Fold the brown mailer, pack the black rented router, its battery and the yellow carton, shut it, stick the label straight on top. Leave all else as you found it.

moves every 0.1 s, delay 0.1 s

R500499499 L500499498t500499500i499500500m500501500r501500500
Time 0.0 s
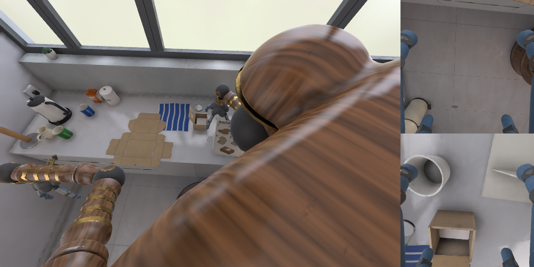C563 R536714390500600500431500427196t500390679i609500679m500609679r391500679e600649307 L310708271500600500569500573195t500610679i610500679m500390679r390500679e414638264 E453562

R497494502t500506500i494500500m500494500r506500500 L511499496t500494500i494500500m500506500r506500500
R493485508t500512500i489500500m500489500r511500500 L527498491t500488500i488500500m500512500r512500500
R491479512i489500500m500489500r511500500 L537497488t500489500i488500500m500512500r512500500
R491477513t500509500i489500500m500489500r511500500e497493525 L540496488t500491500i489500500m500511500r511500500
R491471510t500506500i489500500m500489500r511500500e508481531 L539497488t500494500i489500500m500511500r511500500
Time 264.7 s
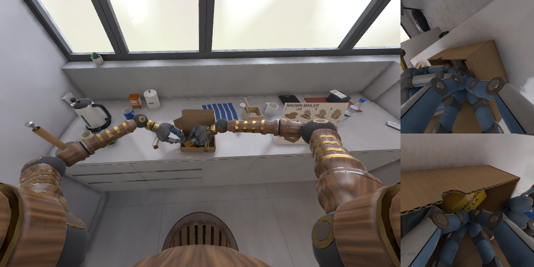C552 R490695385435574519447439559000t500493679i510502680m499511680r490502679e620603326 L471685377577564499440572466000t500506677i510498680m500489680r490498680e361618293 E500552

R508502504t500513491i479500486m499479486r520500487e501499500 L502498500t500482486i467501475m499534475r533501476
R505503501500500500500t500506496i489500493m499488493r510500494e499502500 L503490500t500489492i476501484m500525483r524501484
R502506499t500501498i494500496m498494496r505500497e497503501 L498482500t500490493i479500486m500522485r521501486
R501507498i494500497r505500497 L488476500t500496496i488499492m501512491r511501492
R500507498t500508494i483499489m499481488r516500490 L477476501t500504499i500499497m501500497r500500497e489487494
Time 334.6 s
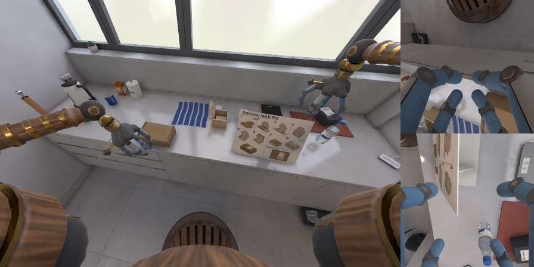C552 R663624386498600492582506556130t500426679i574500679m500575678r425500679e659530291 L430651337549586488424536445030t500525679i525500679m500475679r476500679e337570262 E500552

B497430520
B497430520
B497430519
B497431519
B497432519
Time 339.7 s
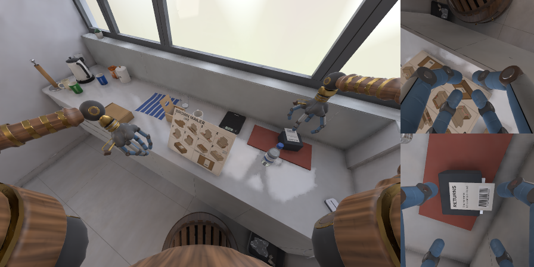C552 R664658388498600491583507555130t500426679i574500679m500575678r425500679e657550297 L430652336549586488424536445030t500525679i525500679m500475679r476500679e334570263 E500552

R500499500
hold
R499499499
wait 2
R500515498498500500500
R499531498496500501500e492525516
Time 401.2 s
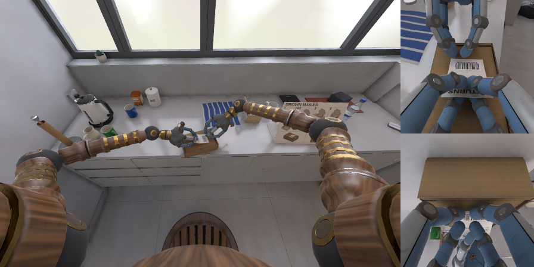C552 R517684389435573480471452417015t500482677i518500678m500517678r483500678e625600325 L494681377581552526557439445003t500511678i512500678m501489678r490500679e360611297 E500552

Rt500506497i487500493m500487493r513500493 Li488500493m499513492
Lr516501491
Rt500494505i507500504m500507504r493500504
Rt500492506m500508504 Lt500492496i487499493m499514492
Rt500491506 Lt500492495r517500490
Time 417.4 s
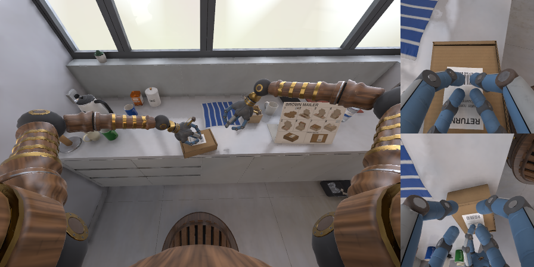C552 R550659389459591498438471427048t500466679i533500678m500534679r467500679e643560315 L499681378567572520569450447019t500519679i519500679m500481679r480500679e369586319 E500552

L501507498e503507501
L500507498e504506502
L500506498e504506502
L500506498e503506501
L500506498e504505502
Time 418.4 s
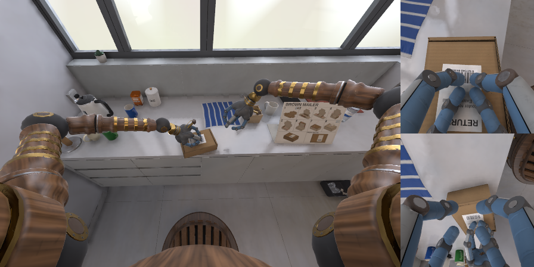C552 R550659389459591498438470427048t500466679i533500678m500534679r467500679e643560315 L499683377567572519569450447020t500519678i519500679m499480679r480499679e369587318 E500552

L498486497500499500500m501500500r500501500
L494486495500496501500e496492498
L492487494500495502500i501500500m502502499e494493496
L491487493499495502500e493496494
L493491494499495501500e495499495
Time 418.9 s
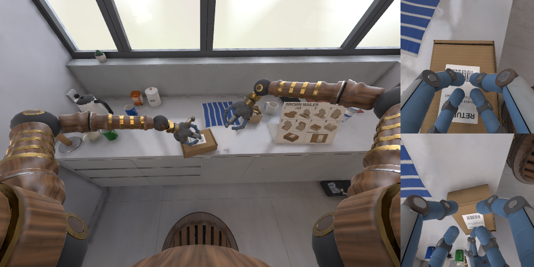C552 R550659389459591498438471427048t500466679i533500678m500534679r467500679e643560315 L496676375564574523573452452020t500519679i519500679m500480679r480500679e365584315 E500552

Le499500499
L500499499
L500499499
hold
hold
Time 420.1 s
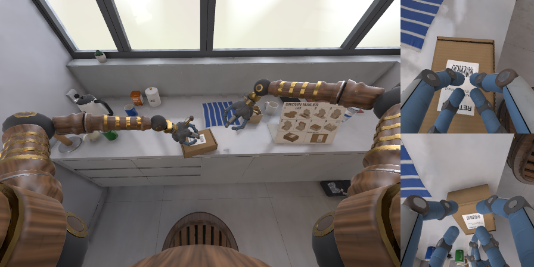C552 R550659389459591498438471427048t500466679i533500678m500534679r467500679e643560315 L495675374562575525575453454020t500519679i520500679m500480679r480500679e364583315 E500552

L497499478507503517500t500497498i495500497m500506497r506500497
L497499479507503517500t500501500i499500500m500501500r501500500
L498500479507503517500t500497499i496500498m500504498r504500498
L497500479507503517500t500500501i501500501m500499501r499500501e516506513
L497500478507503517500t500498499i496500498m500504498r504500498e517513512
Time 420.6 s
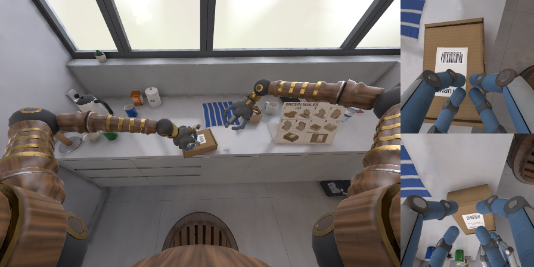C552 R550659389459591498438471427048t500466679i533500678m500534679r467500679e643560315 L492675363538587532582485444015t500518678i517500678m500483677r483500678e369583319 E500552

L497500478507503517500t500493496i489500494m500511494r511500494e521516513
L497500478507503518500t500500501i501500500m500499500r500501500e524517515
L497501478507503518500t500496499i495500498m500504498r505500498e527520515
L498501478507503518500t500503503i505500504m500495504r495500504e530520516
L498502478507503518500t500501500i501500501m500499501r499499501e532523515
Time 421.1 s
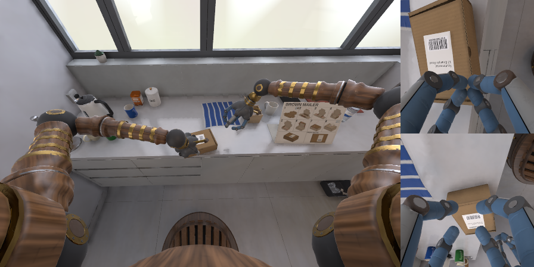C552 R550659389459591498438471427048t500466679i533500678m500534679r467500679e643560315 L490676352513590542578518439008t500514677i513500676m500487676r488500676e381593326 E500552

L497505478507503518500t500495497i493500496m500507496r507500496e536518517
L497509479507503517500t500499500i500499500m500499500r500499500e540509520
L498516484506502513500t500495498i493500497m500506497r507500497e534509515
L498524489504501509500t500496498i494500497m500506497r506500497e525513508
L498528494t500497499i496500498m500505498r505500498e514514502
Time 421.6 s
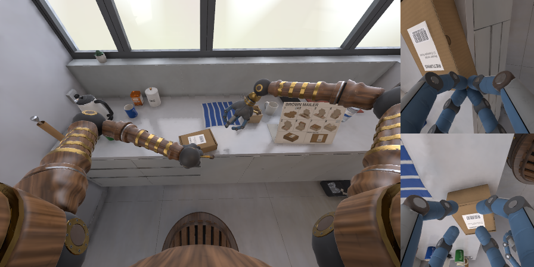C552 R550659389459591498438471427048t500466679i533500678m500534679r467500679e643560315 L488682343491585552566545439006t500513677i512500676m500487676r489500676e397601333 E500552

L499528498t500503501i504500502m500495502r496500502
L499527500t500503502i505500503m500496503r495500503e498521490
L498525501e494526485
L497518504t500501501e493518488
L496510507
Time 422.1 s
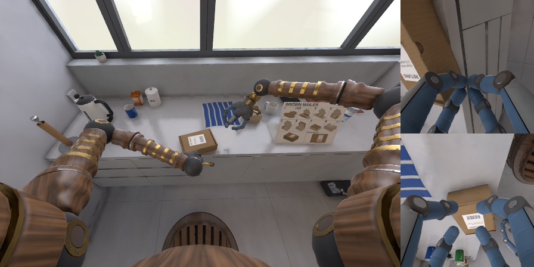C552 R550659389459591498438471427048t500466679i533500678m500534679r467500679e643560315 L487697343489584553565547440012t500516679i515500678m500484679r485500679e397611328 E500552

L496504510e493502495
L496501511e491504493
L496500512e491506492
L495500512e491505493
L495499512e493501496
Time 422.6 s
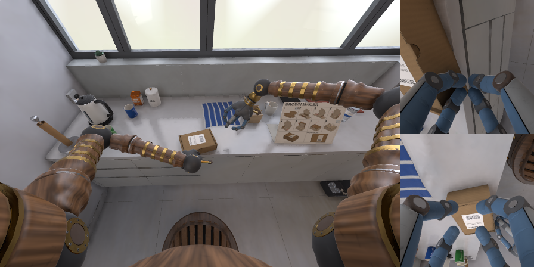C552 R550659389459591498438471427048t500466679i533500678m500534679r467500679e643560315 L485699349489584553565547440012t500516679i516500679m500485678r485500679e393614325 E500552

L495499512e495496499
L495499512
L495499511m501499501
L496500511
L496499510m501499501
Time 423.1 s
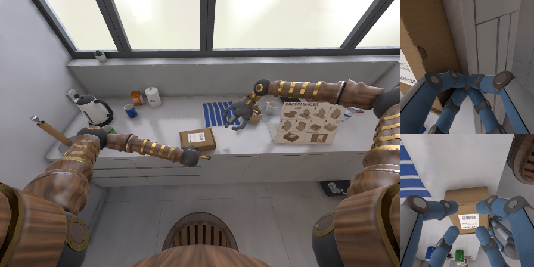C552 R550659389459591498438471427048t500466679i533500678m500534679r467500679e643560315 L483699356489584553565547440012t500516679i516500679m500484679r485500679e391612325 E500552

L499495499
L502489487e502498502
L500479483e499493503
L495469486e494488502
L491463490e489484501
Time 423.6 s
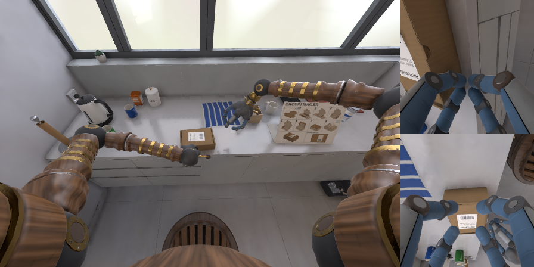C552 R550659389459591498438471427048t500466679i533500678m500534679r467500679e643560315 L483692353489584553565547440013t500516679i516500679m501484679r485500679e389609325 E500552

L488462493499500500500t500502500i502500500m499498499r498500500e485482499
L482463497497501497500e472477491
L475465503496501494500t500502500i503500500r497500500e457473481
L470472507494502491500t500503500i504500500m500496500r496500500e448473469
L469479509493503489500e447474461
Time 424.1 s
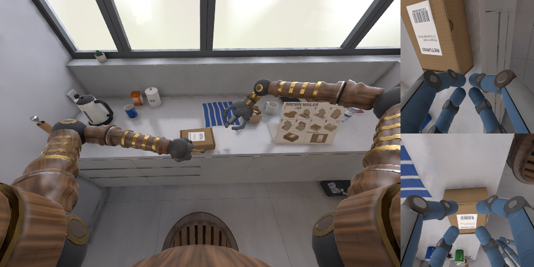C552 R550659389459591498438470427048t500466679i533500678m500534679r467500679e643560315 L474672352496587549566539436016t500518679i518500679m500482678r482500679e370596317 E500552

L469482510493503489500t500505500i505500500m500495500r495500500
L469483512493502489500t500503500i503500500m500497500r497500500
L469483512493502488500t500506500i506500500m500494500r494500500
L470483512492503488500t500503500i503500500m500497500r497500500e466478458
L470483511492503488500t500506500i506500500m500494500r494500500e472477462
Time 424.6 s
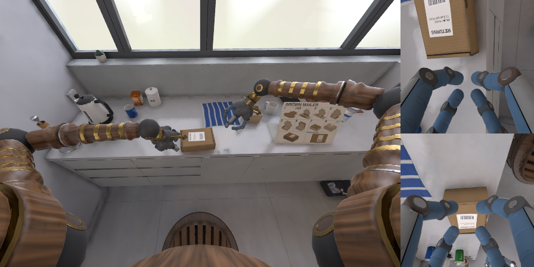C552 R550659389459591498438471427048t500466679i533500678m500534679r467500679e644560315 L457662358519592535569513429030t500525679i525500678m500475678r476500679e348584294 E500552

L470483512493503488500t500503500i503500500m500497500r497500500
L469483512493503488500t500506500i506500500m500494500r493500500
L471484511494502489500
L483490507496501493500
L495496502i502500501m500498501
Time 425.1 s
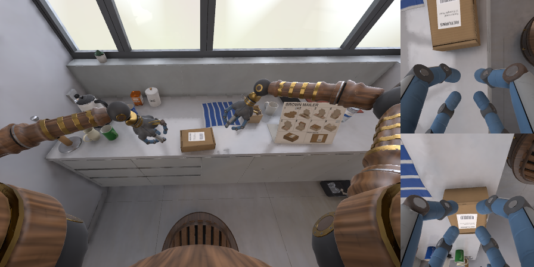C552 R550659390459591498438471427048t500466679i533500678m500534679r467500679e644560315 L443654364537590524566493426042t500531679i530500678m500470678r469500678e339579278 E500552

hold
hold
hold
hold
R483506498501500501500t500499500i501500500m500501500r499500500
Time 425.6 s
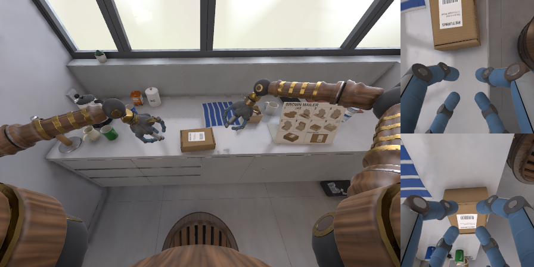C552 R550659389459591498438471427048t500466679i533500678m500534679r467500679e643560315 L443654364538590523566491425044t500532679i532500679m500468679r468500679e339579278 E500552

R465513498501499503500t500498500i502500500m500502500r498500500e483512517
R458516498501498503500 Le501499503
R459514498501498503500t500499500
R459514497
R460515497501499503500t500499500i501500500m500501500r499500500
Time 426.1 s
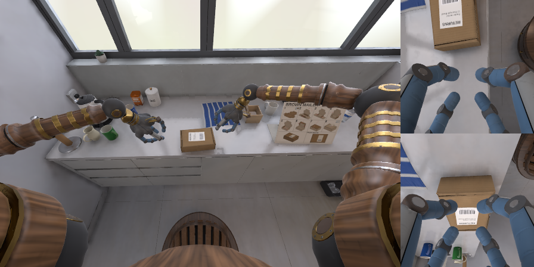C552 R532666389455589498441469425051t500465679i535500678m500535679r465500679e634567324 L443654364538590523566491425044t500532679i532500679m500468679r468500679e340578278 E500552

R460514497501499503500e478517516
R460514498501499503500e475514517
R460514498501498503500e474517516
R463514498501498503500t500499500i501500500m500501500r499500500e475517514
R474514497
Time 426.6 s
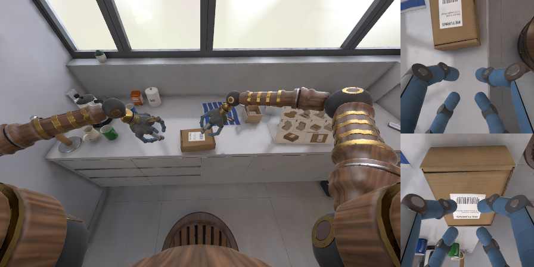C552 R509674388451587497445466423053t500464679i536500679m500536679r464500679e621575333 L443654364538590523566492425044t500532679i532500679m500468679r468500679e340578278 E500552

R486513498
R494512498
R498510498
R500509499
R500508499
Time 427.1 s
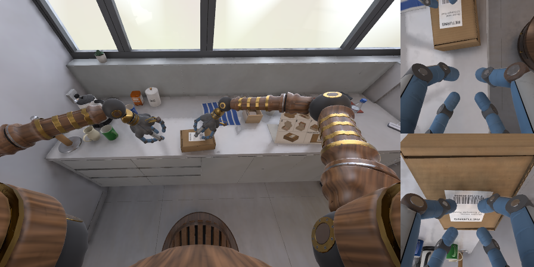C552 R502681388450586497446466423054t500463679i537500679m500537679r463500679e617580335 L443654364538590523566491425044t500532679i532500679m500468679r468500679e340578278 E500552

R500508499
R501509498
R500508497t500496502i501499501e496508501
Ri502498502e497504501
R500501497t500493503i503498502
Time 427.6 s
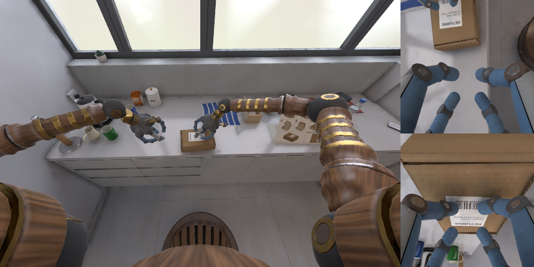C552 R502683389450587498446467423050t500468676i534502677m500537679r463500679e616580335 L443654364538590523566492425044t500532679i532500679m500468679r468500679e339579278 E500552

R500494497t500492504i504497502
R500489497499500501500t500492504i505498502 L501499499
R499486498i502499500
R492489498t500501499i500501499e493497504
R483494498t500503498i499501499e485499508
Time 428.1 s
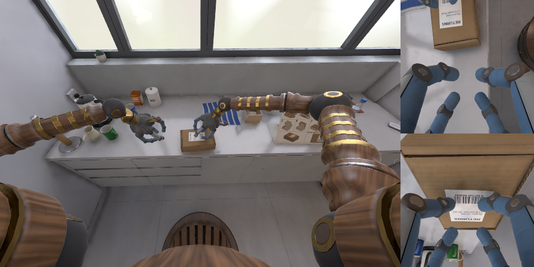C552 R502679388450586498446466423058t500459681i538499679m500537679r463500679e616577335 L443654364538590523566491425044t500532679i532500679m500468679r468500679e339578278 E500552

R479498498e482501509
R481501498t500502499e483503508
R489505499t500501500
R497509498
R501509498
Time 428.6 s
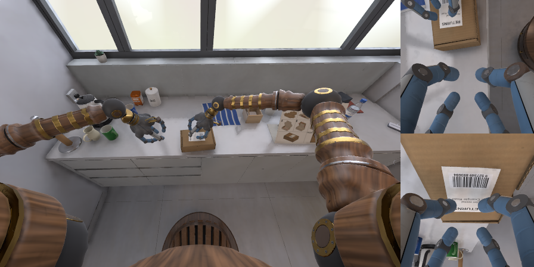C552 R493680387450586497446466423055t500463679i537500679m500537679r463500679e610579338 L443654364538590523566491425044t500532679i532500679m500468679r468500679e340578278 E500552

R501508499
R500508499
R500509498
hold
Rt500495502i501498501
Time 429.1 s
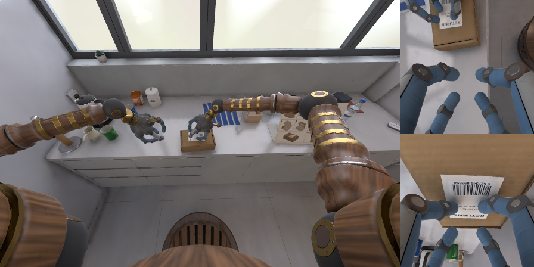C552 R493683388450587498446467423050t500467677i535502678m500537679r463500679e610581339 L443654364538590523566492425044t500532679i532500679m500468679r468500679e340579278 E500552

R500501497t500494503i502498502
R500494497t500493503i502497502e499498501
R500489498t500493503i503498502
R499486498i501500500
R491489498t500501500
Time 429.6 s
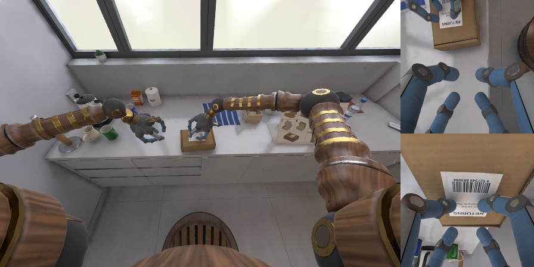C552 R493680387450586498446466423057t500461680i537499680m500537679r463500679e610577338 L443654364538590523566491425044t500532679i532500679m500468679r468500679e340578278 E500552

R483494498i499501499
R480499498t500503499e481500508
R482501498
R489505498
R497509498
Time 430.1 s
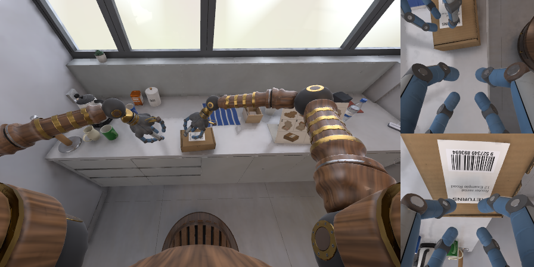C552 R484679387450586497446466423055t500463679i537500679m500537679r463500679e603577341 L443654364538590523566491425044t500532679i532500679m500468679r468500679e340578278 E500552

R501509499
R501508499
R500508499
R500509498
R500508497
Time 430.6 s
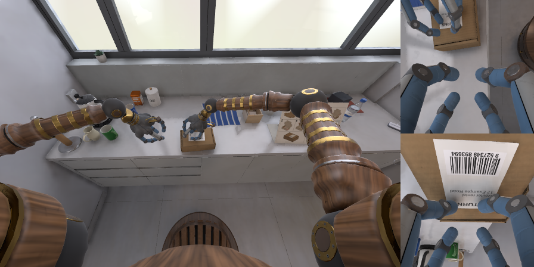C552 R483683388450586498446467423051t500466677i536501678m500537679r463500679e602580341 L443654364538590523566492425044t500532679i532500679m500468679r468500679e339578278 E500552

Rt500495502i502498501
R499501496t500494503
R499494496t500492503i503497502e498498501
R500489497t500493503
R502484498i501500500
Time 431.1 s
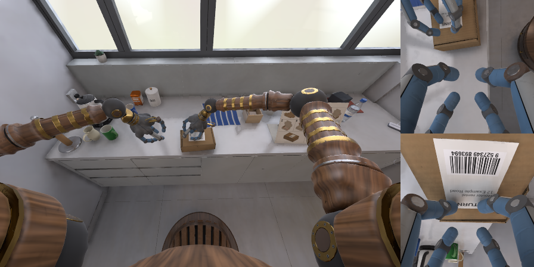C552 R483681387450587498446467423057t500461680i537499679m500537679r463500679e603578341 L443654364538590523566491425044t500532679i532500679m500468679r468500679e340578278 E500552

R510479499t500501500i500501500
R519475500t500502499m500501500r499500500e517488494
R527475500e521486492
R533477500499501499500t500500499i501500500m500502500r498500500e524485490
R540483500499503498500e526489488
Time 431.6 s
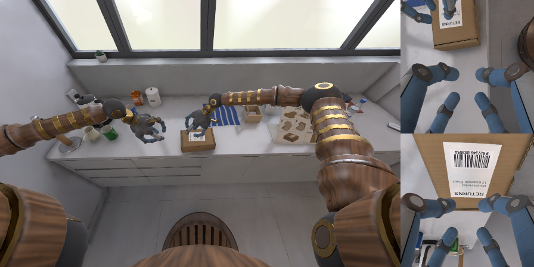C552 R494669387450587498445467423057t500462679i538500679m500538679r462500679e613570338 L443654364538590523566491425044t500532679i532500679m500468679r468500679e340578278 E500552

R546488501499503498500t500498500i503500500m500502500r497500500e529491485
R549490501499503498500r498500500e528492484
R549492501499503498500t500498500i503500500m500503500r497500500e529493483
R549492501499504498500m500502500e525493483
R549492500499504497500t500498500i502500500m500503500r498500500e526493481
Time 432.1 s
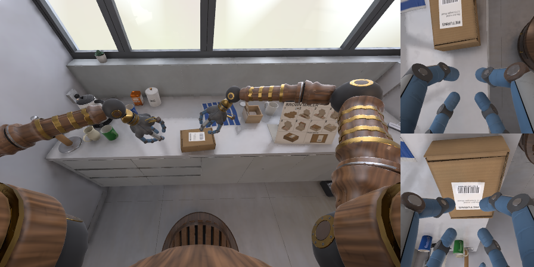C552 R517664389453588500439468427061t500459679i541500679m500540679r459500679e630564328 L443654364538590523566491425044t500532679i532500679m500468679r468500679e339579278 E500552

R549490501499504497500t500498500r498500500e523492481
R548491501499503497500t500497500i503500500m500503500r498500500e521493482
R548492501499503497500r498500500e520494482
R545491502499503498500e518491482
R528496499499502498500e509498491
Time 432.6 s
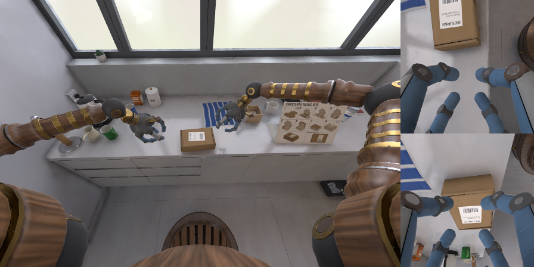C552 R544660390458591502432470432068t500456679i544500679m500544679r457500679e643558316 L443654364538590523566491425044t500532679i532500679m500468679r468500679e339579278 E500552

R509498499500501499500e502502498
hold
hold
hold
hold
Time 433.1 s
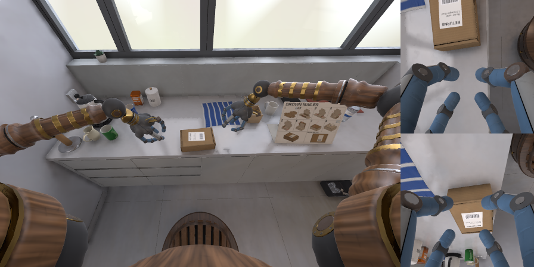C552 R549658390459591503431471433069t500456679i544500679m500544679r456500679e644557315 L443654364538590523566491425044t500532679i532500679m500468679r468500679e339578278 E500552

hold
hold
hold
hold
hold
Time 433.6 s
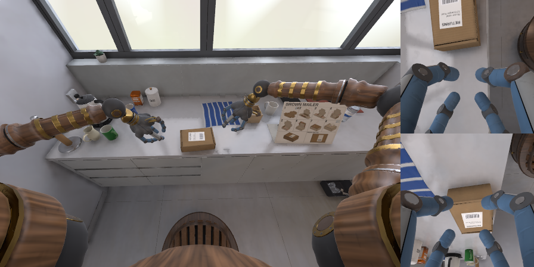C552 R549658390459591503431471433069t500456679i544500679m500544679r456500679e644557315 L443654364538590523566492425044t500532679i532500679m500468679r468500679e339578278 E500552

hold
hold
hold
hold
hold
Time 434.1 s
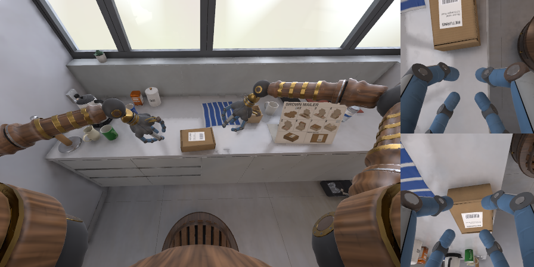C552 R549658390459591503431471433069t500456679i544500679m500544679r456500679e644557315 L443654364538590523566492425044t500532679i532500679m500468679r468500679e339578278 E500552

done
